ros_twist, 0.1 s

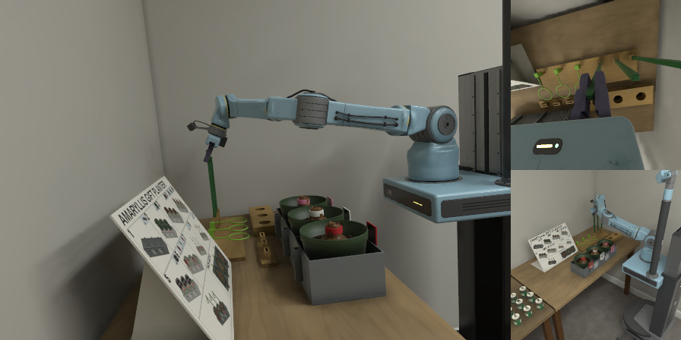R 791 -156 276, 45 -3 -89, 1 -100 3, 8. Base. Camera 684 1058 369, -5 -99 -12, -99 6 -9

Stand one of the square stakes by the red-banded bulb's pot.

twist: {linear: {x: 0.000, y: -0.005, z: 0.047}, angular: {x: 0.00, y: 0.00, z: 0.00}}
gripper: {position: 0.000}
cmd_vel: {linear: {x: 0.000, y: 0.000}, angular: {z: 0.00}}
